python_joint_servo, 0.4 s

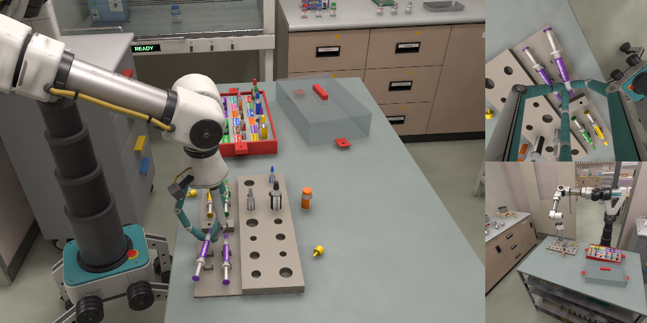R joints 57 106 -87 99 -86 60 71, 273 -593 42, 0 0 -100, -20 98 0, 6, tips 0 -8 198, 13 8 199, -5 1 198. Torso joints 462. Base. Camera 151 -1183 629, 26 78 -57, 94 -34 -4
arm.servo_j([1.002, 1.842, -1.521, 1.735, -1.504, 1.051, 1.246])
arm.gripper.move(0.006)
arm.move_thumb(0.000, -0.008, 0.198)
arm.move_index(0.013, 0.008, 0.199)
arm.move_middle(-0.005, 0.001, 0.198)
torso.move(0.462)
base.move(0.000, 0.000, 0.000)

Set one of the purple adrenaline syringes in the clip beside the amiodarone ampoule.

arm.servo_j([1.027, 1.918, -1.320, 1.831, -1.468, 1.267, 1.287])
arm.gripper.move(0.000)
arm.move_thumb(0.000, 0.000, 0.195)
arm.move_index(-0.003, -0.002, 0.192)
arm.move_middle(0.010, -0.002, 0.192)
